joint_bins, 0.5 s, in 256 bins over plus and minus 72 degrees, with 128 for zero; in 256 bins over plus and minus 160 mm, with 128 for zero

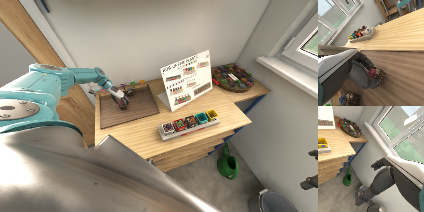R joints 25 50 -16 144 35 -113 61, 369 -291 293, 0 0 -100, 95 -31 0, 96, tips 15 -12 123, 21 106 124, 4 106 125. L joints 54 65 -88 46 143 -67 -117, 370 514 63, 0 0 -100, -27 96 0, 44, tips 15 -17 125, 21 -76 125, 4 -77 125. Torso joints 465. Base. Head 32 52. Camera 90 40 655, 53 33 -78, 53 -85 0

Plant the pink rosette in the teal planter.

128 128 128 128 128 128 128 255 128 128 128 128 128 128 128 128 128 128 128 128 128 128 128 128 79 128 122 128 128 134 128 128 135 128 128 128 128 128 128 128
